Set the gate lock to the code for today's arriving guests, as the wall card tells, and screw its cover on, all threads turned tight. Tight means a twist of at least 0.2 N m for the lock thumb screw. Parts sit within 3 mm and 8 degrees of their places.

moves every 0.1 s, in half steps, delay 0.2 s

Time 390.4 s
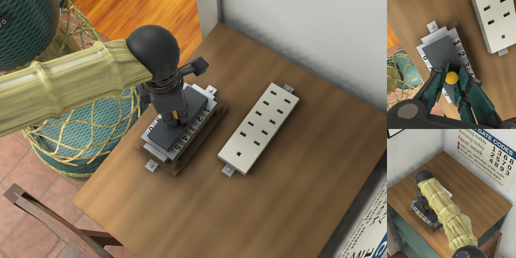C568 R470693333501600501510501401022e371596276

R498498499500610500500
R498498499500610502500
R498496499500612502500
R498496500500612500500
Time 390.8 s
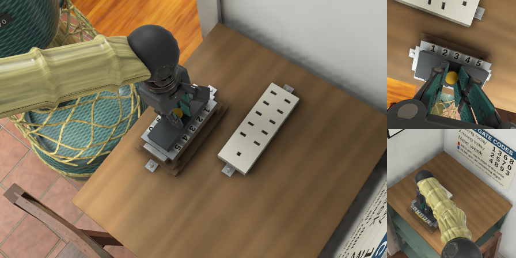C568 R470693333501600501434501425022e371585283

R498496500500610500500
R498496500500610500500
R498496499500612500500
R498496499500596500500e509450564
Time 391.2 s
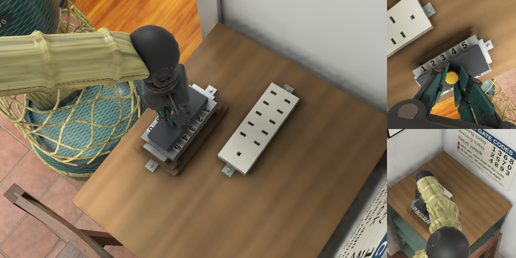C568 R470693333501600501400501498022e373575293

R498496499500556500500
hold
hold
R500494498498500500510
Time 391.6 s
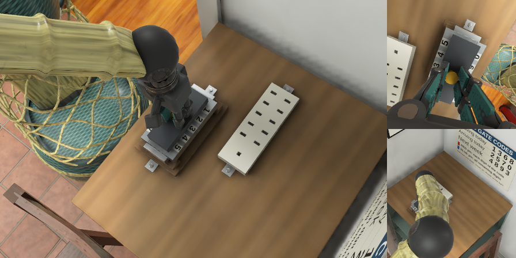C568 R470693333501600501414500551022e375566304

R500494498498500500509
hold
R500500500
hold
